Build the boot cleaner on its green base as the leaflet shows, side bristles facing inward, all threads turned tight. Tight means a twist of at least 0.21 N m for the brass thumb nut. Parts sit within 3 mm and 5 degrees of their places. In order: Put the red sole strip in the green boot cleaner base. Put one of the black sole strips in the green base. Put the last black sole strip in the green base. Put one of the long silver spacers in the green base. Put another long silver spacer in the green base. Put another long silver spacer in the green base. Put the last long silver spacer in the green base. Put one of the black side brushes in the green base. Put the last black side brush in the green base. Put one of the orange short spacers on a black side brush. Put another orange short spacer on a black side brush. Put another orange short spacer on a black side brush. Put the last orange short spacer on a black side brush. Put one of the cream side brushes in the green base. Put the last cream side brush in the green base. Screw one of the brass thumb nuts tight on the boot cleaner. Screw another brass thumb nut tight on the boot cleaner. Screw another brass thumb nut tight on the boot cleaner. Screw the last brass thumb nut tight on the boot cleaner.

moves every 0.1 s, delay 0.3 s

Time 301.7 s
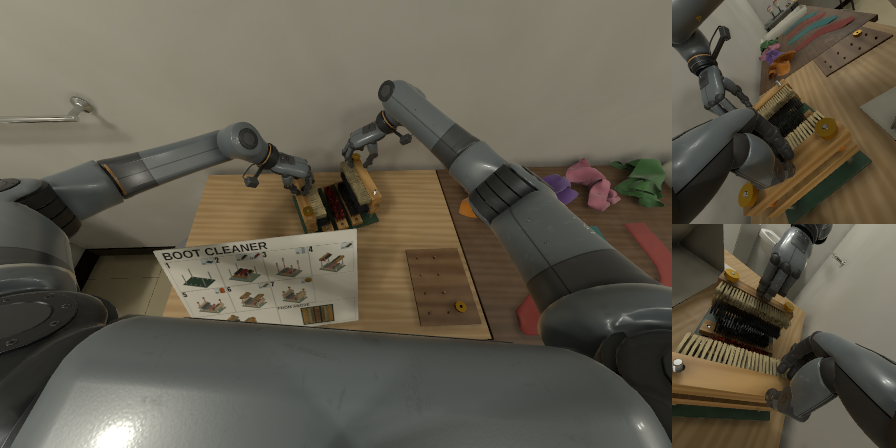C561 R521636384500600500400500505029t524529622i526573625m506575625r487540567e571576304 L477634355503600501403503474002t517462623i524443625m506443625r487459567e393567290 E504560

R486500510t495499500e478480507
R486499497t497499501m500502501e514506496
R483500492501500500500m500504501e520518494
R477501494m500505501e504510496
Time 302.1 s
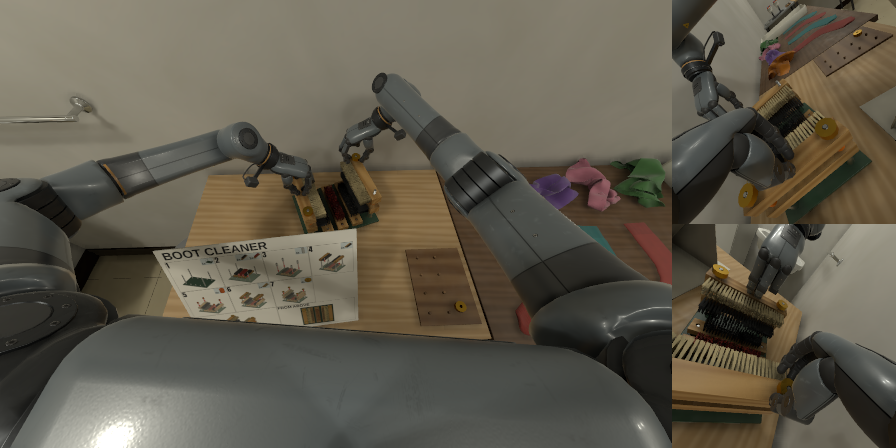C561 R518635389500600500400500505029t518526622i526573625m506569623r487540567e557570307 L477634354503600501403503475003t517463623i524443625m506443625r487459567e393567289 E504560

R474501504t501510499e475491504
R476501510t503516498 Lt499508502
R482501508t499520498e449472506 L494512499i500497500
R488501505t494523497e470483503 L494512500t500507502i500497500
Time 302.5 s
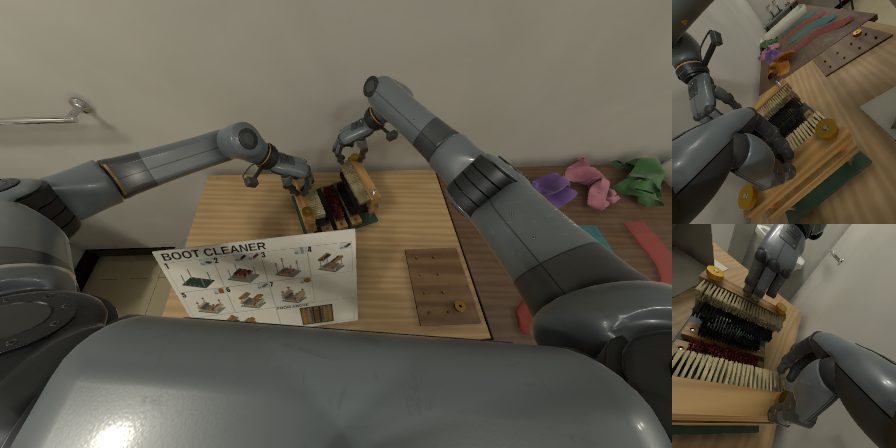C561 R512635387500600501400500506045t512511624i526573625m506572624r487540567e560573306 L476634355502600501403503474005t516465624i524443625m506443625r487459567e392567290 E504560

Rt492519497e493494502 Lt500502501
Rt496503499 Lt501494499i500501500
R503502502t499493501 L497512500t501492499i500503500
R503502501t500491502e515512501 L497512500t501494499i500503500
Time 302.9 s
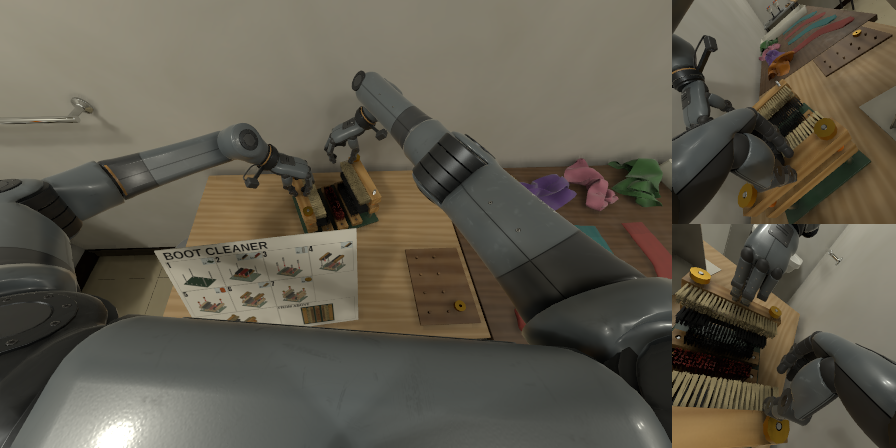C561 R507635390500600501400500506033t519524623i526573625m506573625r487540567e545564309 L477634355504600501403504474013t515471625i525439625m506443625r487459567e394568290 E504560

Rt501493501e515511500 L496511500t501496499i500503500
Rt500495501 L496511500t501496499
Rt500495501 Lt501496498i500503499
Rt500494501 Lt501495498i500504499
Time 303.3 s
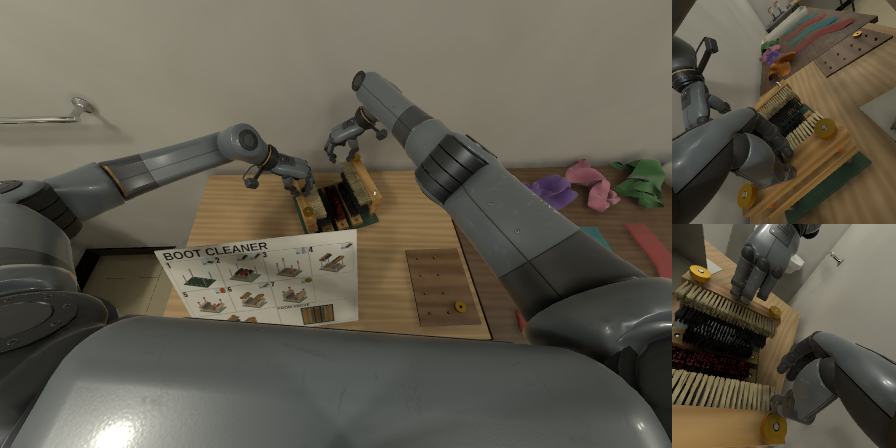C561 R507635390500600501400500506032t516525623i526573625m506573625r487540567e547565308 L477634354504600501403504475007t516466625i525441625m506444625r487459567e393568290 E504560

R500499502t500492501i500501500m500501500 L496508500
R498495503t500491501 L496502500t501495498
R499490502t499491500m500501500 L496493500t501496499i500505499
R501483501500502500500t498492500 L496480500t500499500
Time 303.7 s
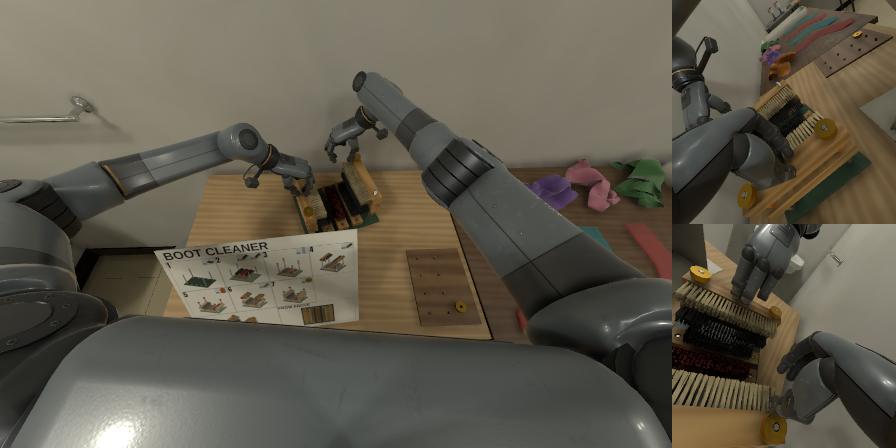C561 R507635390500600501400500505032t517524623i526573625m506573625r487540567e549567308 L478634354504600501403504474006t517465624i525441625m506444625r487459567e394568290 E504560

R511483500500505500500 L493472501500499501500t499502501i500499500
R521490500500508500500t499499500 L485474501500498501500
R526498501500509500500t500503500 L472482502500496500500
R523503502500509500500t500505500 L459493505500494500500
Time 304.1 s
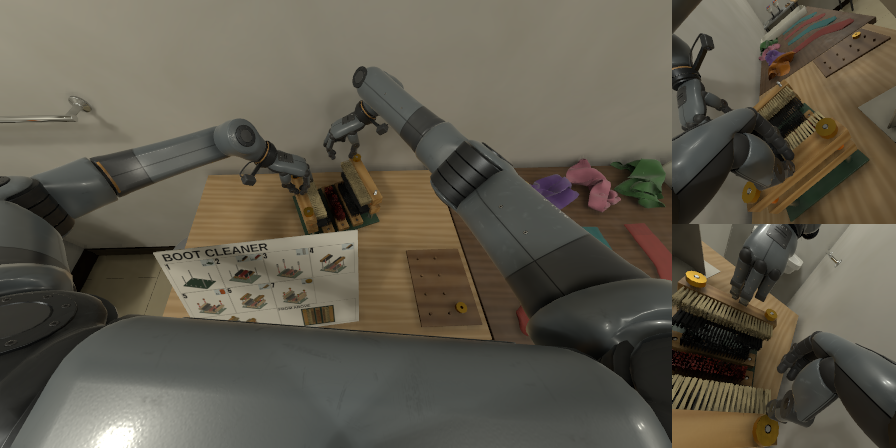C561 R507631389500600501400500507041t517516624i526574625m506574625r487540567e555568307 L476630353503600500403503475000t518460622i524445624m506444625r487459567e393565288 E504560

R517507502500507500500 L451500506499493500500
R509512501499504500500 L448503506499493500500
R504514500 L448502506500493500500
R501514500 L449503506500493501500
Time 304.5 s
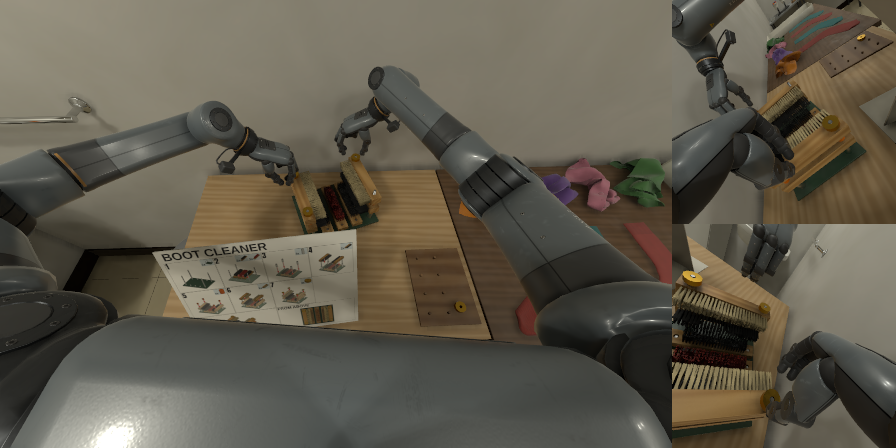C561 R516629390501600501402500519041t517517624i526574625m506574625r487540567e567573305 L464622355502600501405502469002t517462623i524444624m506444625r487459567e386559283 E504560

R500511500 L450502507500493501500
L450503507500493501500
L453502506500493501500
L458502505499494501500
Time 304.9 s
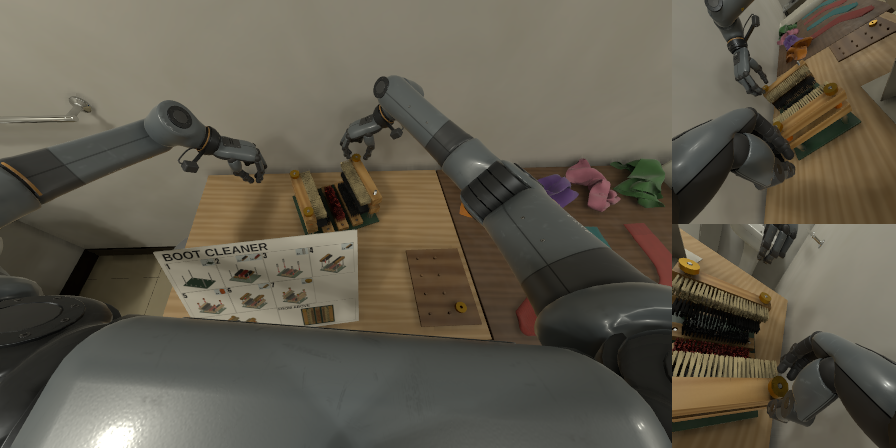C561 R519634390501600500403501522039t516519624i526574625m506574625r487540567e568575304 L443624358502600500409502459002t517462623i524444624m506444625r487459567e382556274 E504560

L467501504500496500500
L478501503500497500500
L488501501
L496501500
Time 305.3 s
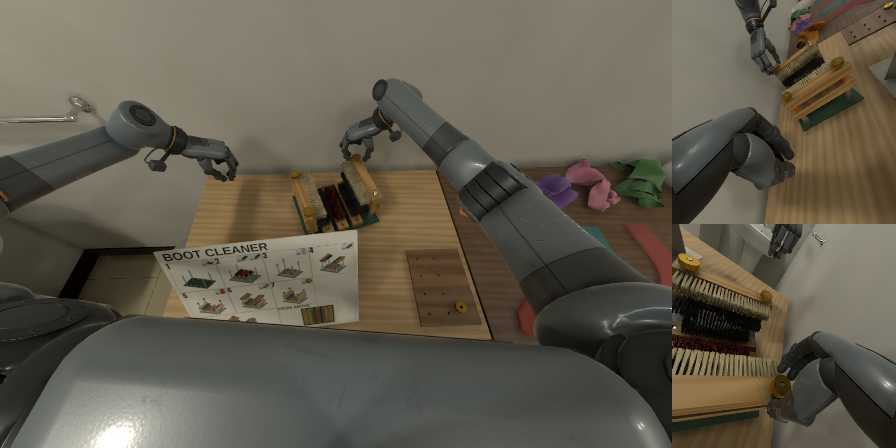C561 R519635390501600500402501522039t516519624i526574625m506574625r487540567e567575304 L422625361501600500413501450002t517463623i524444624m506444625r487459567e380554270 E504560

L499500500
hold
hold
Rt500505500i500495500m500495500
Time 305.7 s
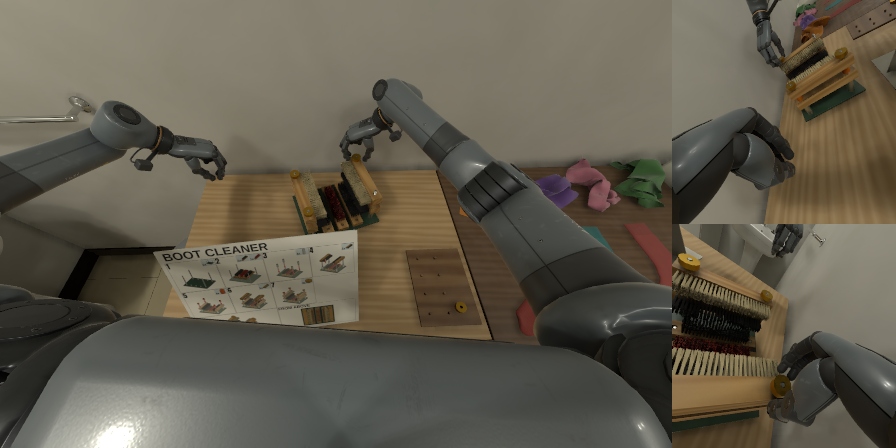C561 R519635390501600500402501522039t516519624i526574625m506574625r487540567e567575304 L416625361501600500415501448002t517463623i524444624m506444625r487459567e380554269 E504560

hold
Rt500505500i500495500m500495500
Rt500505500i500495500m500495500
Rt500505500i500495500m500495500
Rt500505500i499495500m500495500
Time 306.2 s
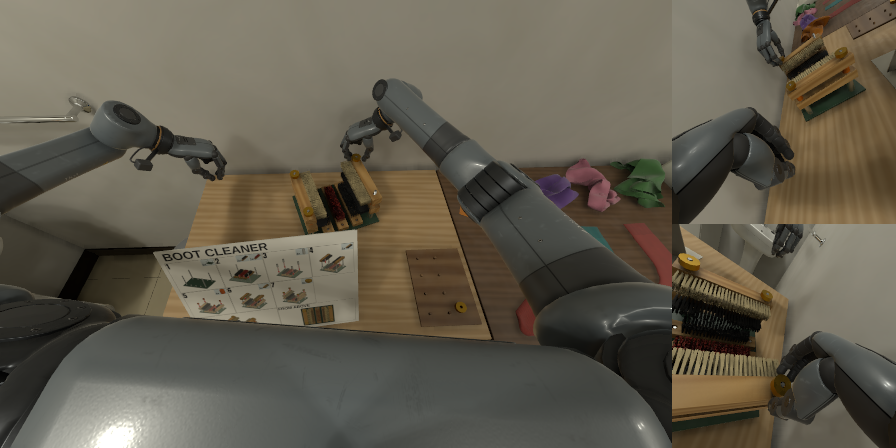C561 R519635390501600500402501522031t517523624i526570625m506570625r487540567e567575304 L416625361501600500415501448002t517463623i524444624m506444625r487459567e380554269 E504560

Rt500500499i500500499m500494500
Rt501512497i499493498m500495498r500500499
Rt503526491i499487496m500489495r500500497
Rt503531489i499485496m500487494
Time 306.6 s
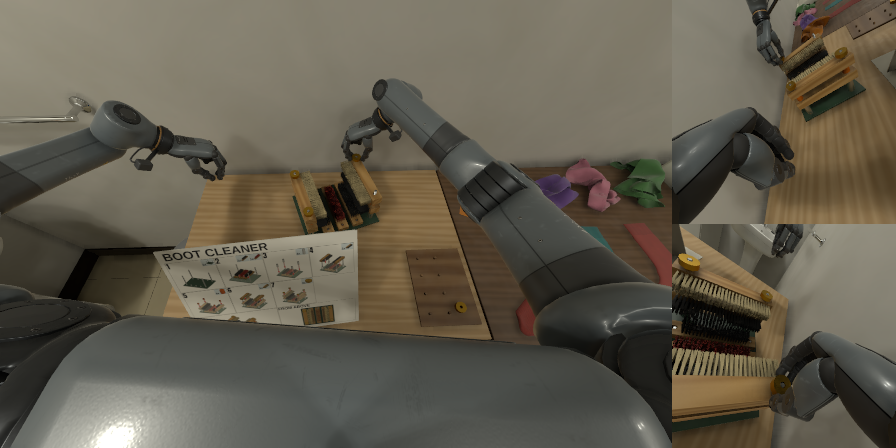C561 R519635390501600500402501522024t516526624i525567625m506566625r487540567e567575304 L416625361501600500414501448002t517463623i524444624m506444625r487459567e380554269 E504560

R501500499501503500500t503526491i499487496m500489495r500500497
R500499498501509500500i499486496r500500497
R500499496501515500500t503527490i499485495m500487494r500500497
R500499495500519500500t504527490r500500497
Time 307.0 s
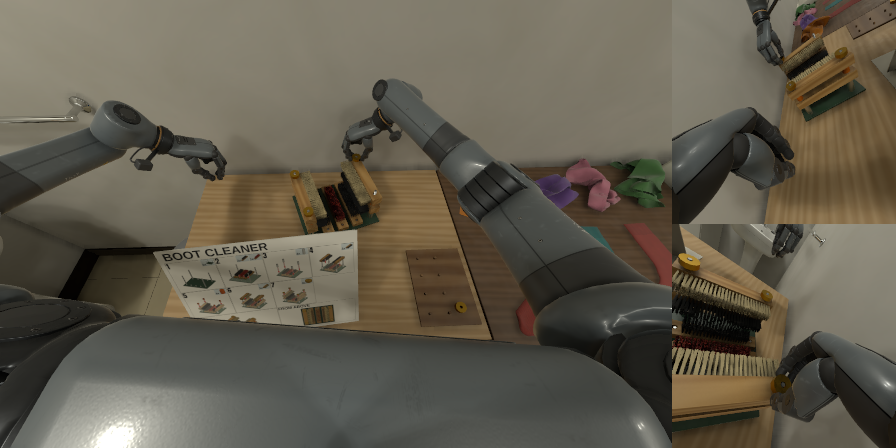C561 R519635390501600500403501523020t517528623i525566624m506564625r487540564e567575304 L416625361501600500414501448002t517463623i524444624m506444625r487459567e380554269 E504560

R501499494500523501500t506530488i499484495m500485493r500500497
R501499493500528501500t508533487i499482494m500482492
R501499491500531500500t510534485i498481493m500481491r500501497
R502499489500532500500
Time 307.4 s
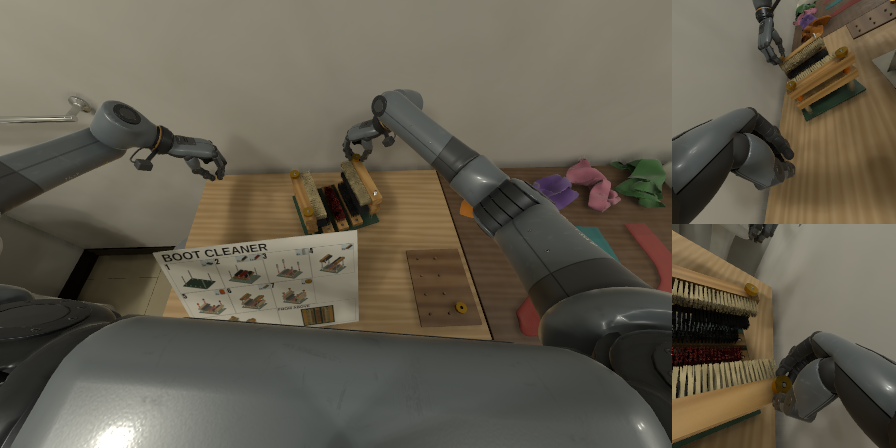C561 R519635389501600501410500545020t513529623i525565624m506565625r487540560e575580299 L416625361501600500414501448002t517463623i524444624m506444625r487459567e380554268 E504560

R502499488499529500500t512531486m500478490
R502499488499521500500t508531486m500479491r500501499 L501498497
R501499489499514500500
R499499490499511500500 L500498496
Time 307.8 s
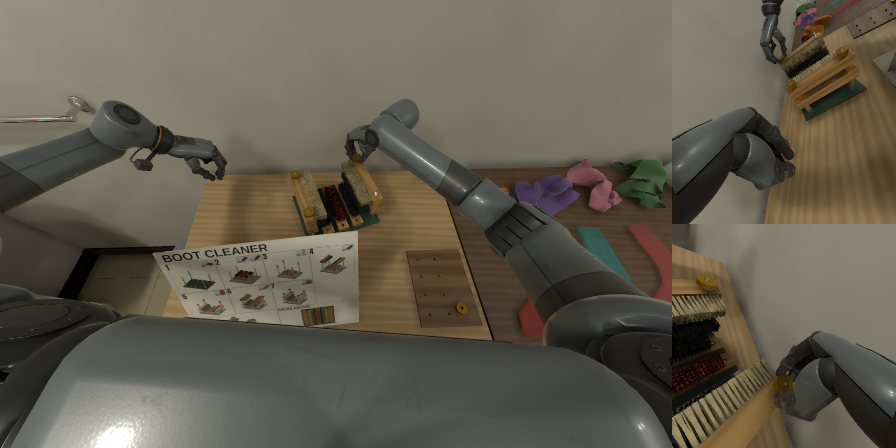C561 R519635387500600502438499579019t513533622i525567625m506569625r487541557e582587292 L416625361501600500414500448002t517463623i524444624m506444625r487459567e380554268 E504560

R499499490499511499500
R499499490499511499500
R499500489499515500500
R499500487499523500500
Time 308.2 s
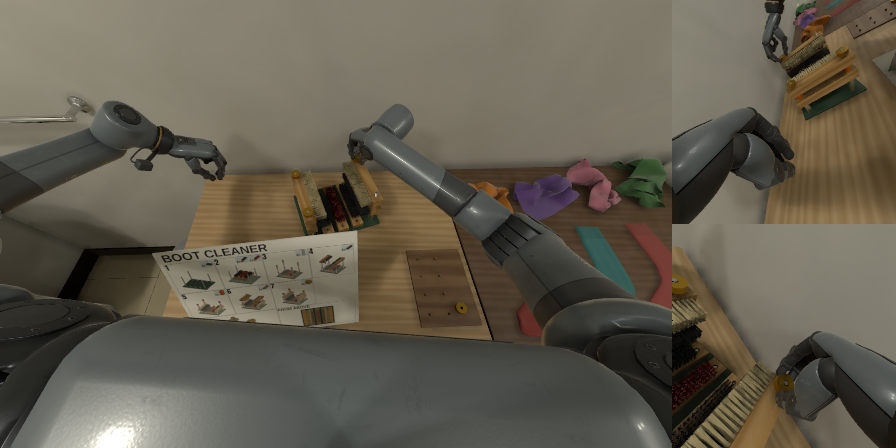C561 R520635386500600502457498590018t511534622i525568625m506570626r487542557e582591289 L416625361501600500414500448002t517463623i524444624m506444625r487459567e380554268 E504560

R500500485499530500500
R500500484498533500500
R500500484498533500500
R500500485498532499500
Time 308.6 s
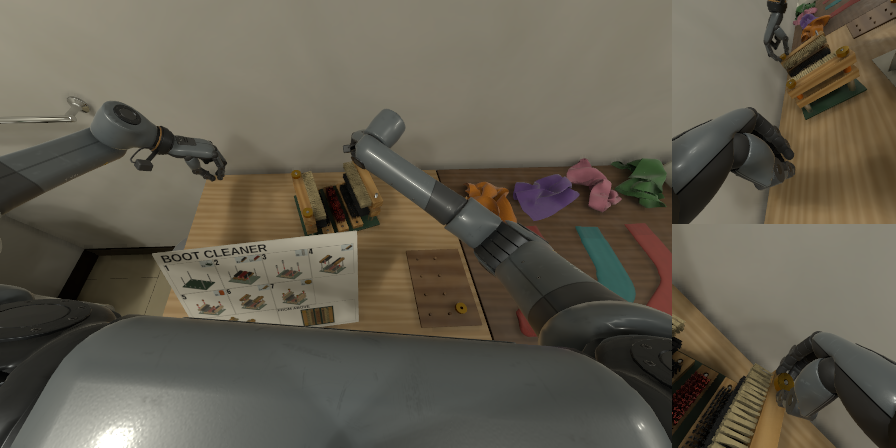C561 R520635384500600502483498599018t512536621i526570625m506572626r487542557e579594287 L416625361501600500414500448002t517463623i524444624m506444625r487459567e379554268 E504560

R499500485498530499500
R499500486498527500500
R498500487498523500500e484498505
R498500488498520500500e490494508
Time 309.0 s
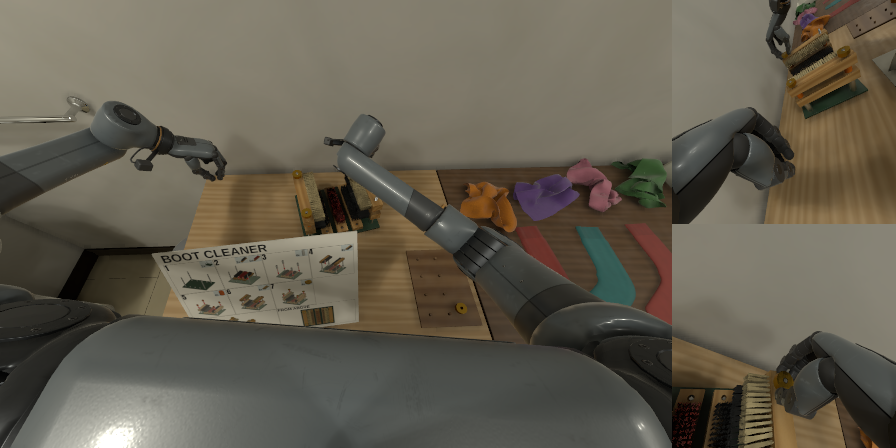C561 R521635382501600502530498595019t515537621i526572625m506572626r487542557e571598286 L416626361501600500414500448002t517463623i524444624m506444625r487459567e379554268 E504560

R498500489498515500500e493494507
Re496497503
R498500491498502500500
hold
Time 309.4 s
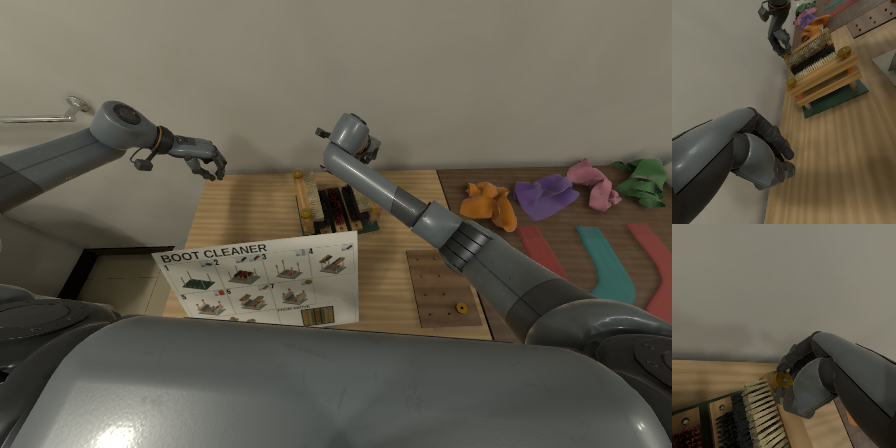C561 R521635381501600502559498581019t517537621i526573626m506572626r487542557e564597289 L416625361501600500414500448002t517463623i524444624m506444625r487459567e379554268 E504560

hold
hold
hold
hold
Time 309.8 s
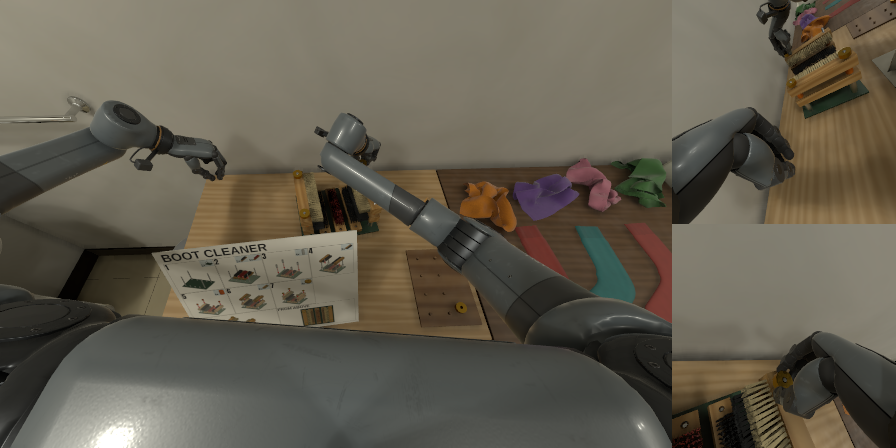C561 R521635381501600502562498579018t517537621i526573626m506571626r487542557e563596290 L416625361501600500414500448002t517463623i524444624m506444625r487459567e379554268 E504560

R497499495t502516493i499484496m500485495
Rt500503499i500497499m500497499
Rt500499500i500501500m500501500
R498499496499498501500t500499500i500501500m500501500
R501500502499486500500t500498500i500501500m500500499
R505501508499473500500t500497500m500500499
R505501507500467500500t500487501i500504499m500504499r500499503
R504501503500466500500t500485501i500502499m500504499r500499505e532497494
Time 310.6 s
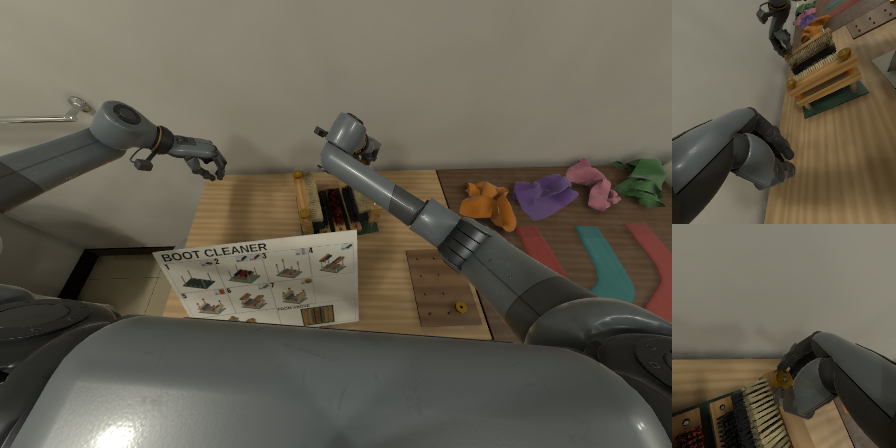C561 R521635380501600501561499579023t517536621i526577626m506575626r487542557e564596291 L416625361501600500414501448002t517463623i524444624m506444625r487459567e379554269 E504560

R503501501500466500500t500486501i500499499m500500499r500500506e531494495
R501500500499466501500t500492501i500497500r500499506
R501500499499466501500t500499501i500497500m500497500r500499505
R501499499500466500500t500502500
